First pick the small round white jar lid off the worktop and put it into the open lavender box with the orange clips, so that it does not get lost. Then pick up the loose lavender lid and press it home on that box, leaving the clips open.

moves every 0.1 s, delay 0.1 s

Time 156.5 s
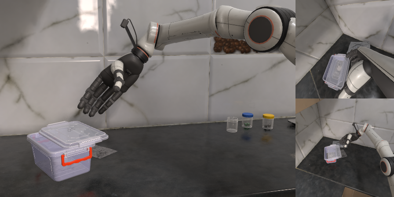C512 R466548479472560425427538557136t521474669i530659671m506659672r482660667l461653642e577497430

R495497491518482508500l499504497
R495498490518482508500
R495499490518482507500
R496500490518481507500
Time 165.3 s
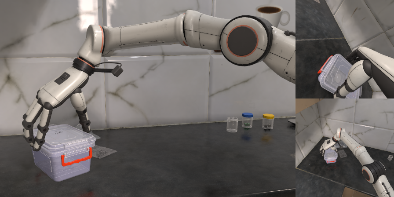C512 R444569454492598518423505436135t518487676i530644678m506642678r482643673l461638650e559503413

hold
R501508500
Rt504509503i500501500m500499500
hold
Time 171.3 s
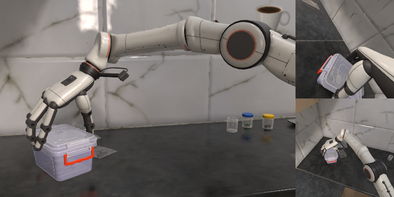C512 R444571455486599509425495434136t522480673i530644678m506643678r482641673l461639650e560504417

R502497498
R502498498
R501498496500501501500
R502498495
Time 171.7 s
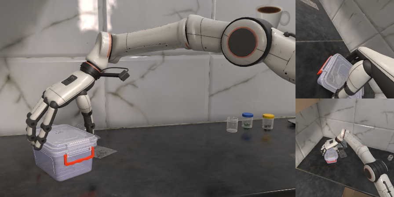C512 R445570455485599508424494435136t521481673i530644678m506643678r482641673l461639650e561502416

R502499495
R502500497t500506501i500496501m500495500r500497500
R501500498501500501500
R501501498502500501500
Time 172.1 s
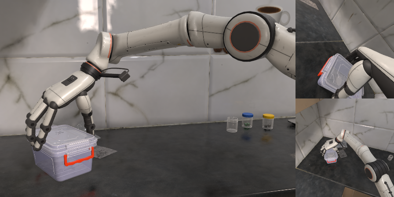C512 R445571454485598509424494435136t522481673i530644678m506643678r482640673l461639650e562500415

R501502498502500500500
R501502498502500500500r500497501
R501501500
R501501501
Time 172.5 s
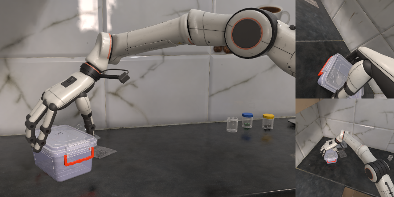C512 R445571453484598512424496435136t522481673i530644678m506643678r482639673l461639650e562498414

R501502502t498505501r500499500
R502502502
R502502502
hold
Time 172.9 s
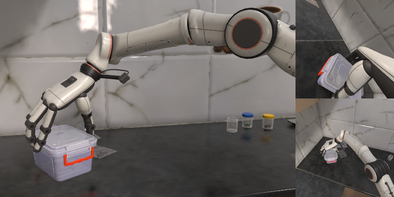C512 R445571454484598512424495435136t522480673i530644678m506643678r482639673l461639650e562499414

hold
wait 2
R501499499500500500500
hold
hold
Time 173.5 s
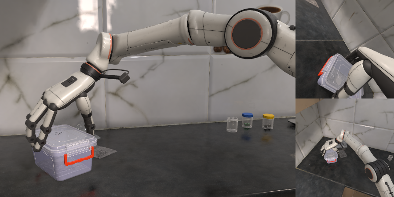C512 R445571454484598511424495435136t521480673i530644678m506642678r482639673l461639650e562499415

hold
R501499499
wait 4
Rt500503501i500498501m500497501
R502501500t500501500i500500501m500499500r500499500
R502502500501500500500t500499500i500501500m500501500r500501500l500501499
R502501500t500498499i500502500m500502500r500502500l500502499
Rt500498498i500502499m500502500r500503500l500503498
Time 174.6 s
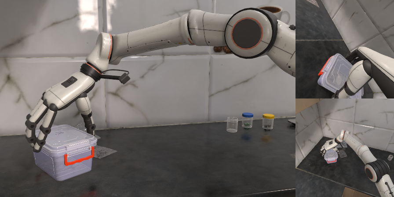C512 R445572454484598512424496435136t521478672i530645678m506644678r482640673l461640649e562499414

Rt500497498i500503499m500503500r500503500l500504498
Rt500493496i500510495m500511497r500512499l500511494
Rt500493496i500516492m500514494r500518494l499513492
Rt500497498i500508495
